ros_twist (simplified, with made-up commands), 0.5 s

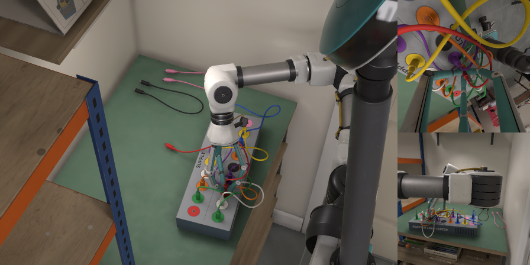R 382 -262 80, -21 38 -90, -56 71 43, 7, tips 0 -9 197, 9 8 198, -8 4 198. Base. Camera 89 587 1486, 24 -56 -79, -92 -39 -1

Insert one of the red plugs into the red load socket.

twist: {linear: {x: 0.000, y: 0.000, z: -0.001}, angular: {x: 0.00, y: 0.00, z: 0.00}}
gripper: {position: 0.011}
thumb: {thumb_x: 0.000, thumb_y: 0.011, thumb_z: -0.006}
index: {index_x: -0.013, index_y: -0.007, index_z: -0.009}
middle: {middle_x: 0.012, middle_y: -0.008, middle_z: -0.007}
cmd_vel: {linear: {x: 0.000, y: 0.000}, angular: {z: 0.000}}
